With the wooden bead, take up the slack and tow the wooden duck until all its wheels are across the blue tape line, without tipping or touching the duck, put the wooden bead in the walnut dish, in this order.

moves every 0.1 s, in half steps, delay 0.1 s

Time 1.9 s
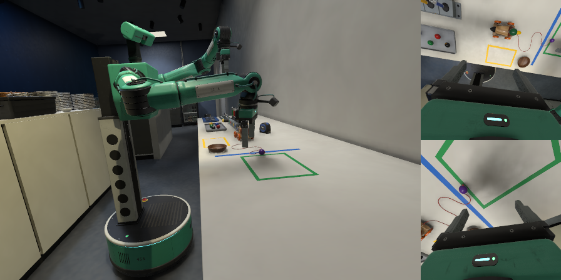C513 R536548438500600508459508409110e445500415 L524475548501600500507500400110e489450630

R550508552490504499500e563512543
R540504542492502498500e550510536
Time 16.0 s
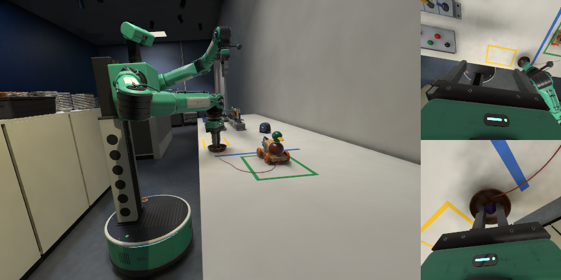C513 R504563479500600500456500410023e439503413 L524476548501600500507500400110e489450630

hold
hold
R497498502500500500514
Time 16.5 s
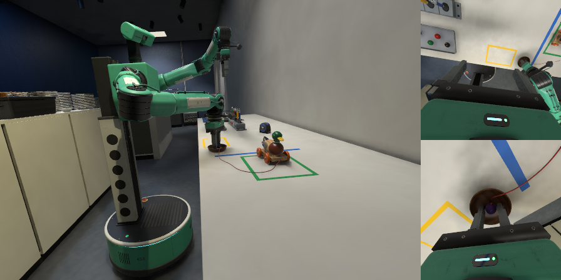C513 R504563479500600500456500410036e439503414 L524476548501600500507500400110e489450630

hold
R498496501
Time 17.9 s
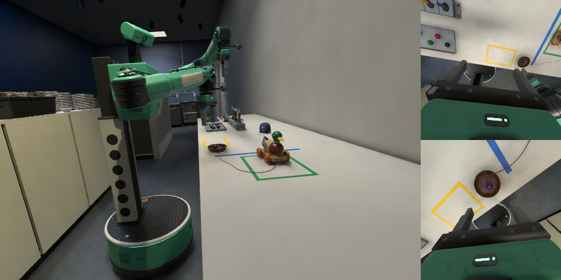C513 R496533481500600500456500410085e438494411 L524476548501600500507500400110e489450630

R498498501
hold
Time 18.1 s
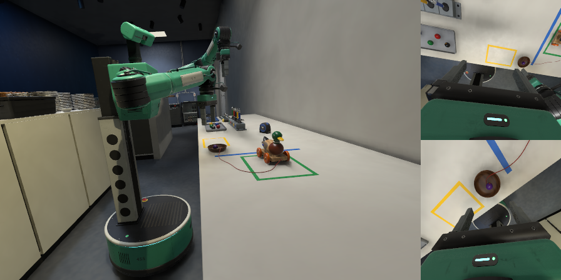C513 R496533481500600500456500410085e438494411 L524476548501600500507500400110e489450630

hold
hold
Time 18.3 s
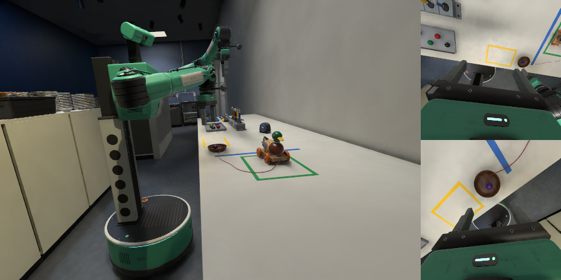C513 R496533481500600500456500410085e438494411 L524476548501600500507500400110e489450630

hold
hold
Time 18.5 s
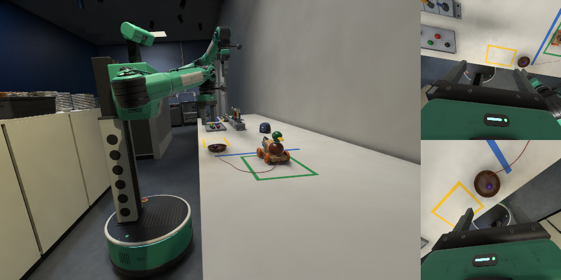C513 R496533481500600500456500410085e438494411 L524476548501600500507500400110e489450630

hold
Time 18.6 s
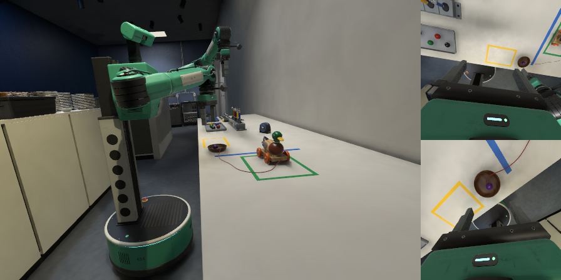C513 R496533481500600500456500410085e438494411 L524476548501600500507500400110e489450630

R497498502
done
